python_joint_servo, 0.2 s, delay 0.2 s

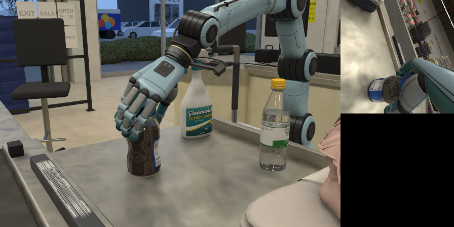R joints 78 6 15 85 -15 32 -17, 360 -713 112, -37 -21 -91, 50 -87 0, 92, tips 18 0 149, 25 110 150, 5 111 149, -15 110 144, -32 102 131. Camera 1009 -1073 340, -81 53 -26, 55 83 -1
arm.servo_j([1.365, 0.099, 0.269, 1.480, -0.254, 0.557, -0.300])
arm.gripper.move(0.092)
arm.move_thumb(0.018, 0.000, 0.149)
arm.move_index(0.025, 0.110, 0.150)
arm.move_middle(0.005, 0.111, 0.149)
arm.move_ring(-0.015, 0.110, 0.144)
arm.move_little(-0.032, 0.102, 0.131)

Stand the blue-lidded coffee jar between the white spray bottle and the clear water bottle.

arm.servo_j([1.365, 0.097, 0.277, 1.489, -0.259, 0.543, -0.293])
arm.gripper.move(0.083)
arm.move_thumb(0.018, 0.003, 0.149)
arm.move_index(0.025, 0.105, 0.150)
arm.move_middle(0.005, 0.103, 0.149)
arm.move_ring(-0.015, 0.102, 0.145)
arm.move_little(-0.033, 0.107, 0.130)
